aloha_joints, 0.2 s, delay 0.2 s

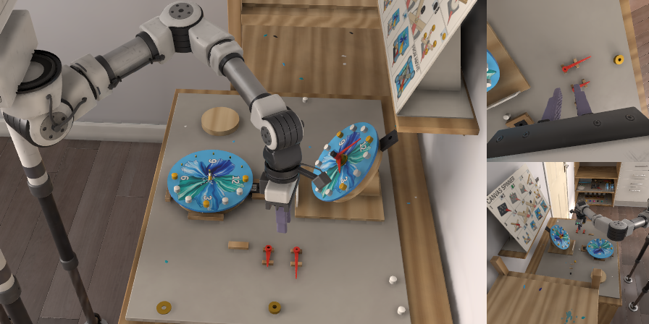R joints -47 98 95 108 81 73 -46, 724 -99 94, 4 -17 -99, -26 -95 15, 24. Torso joints 626. Base. Camera 659 -942 1089, -1 72 -70, 100 1 -1
[-0.812, 1.713, 1.652, 1.893, 1.416, 1.282, -0.795, 0.22, 0.626, 0.000, 0.000, 0.000]

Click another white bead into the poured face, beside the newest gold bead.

[-0.571, 1.666, 1.653, 1.570, 1.463, 1.250, -0.493, 0.22, 0.626, 0.000, 0.000, 0.000]
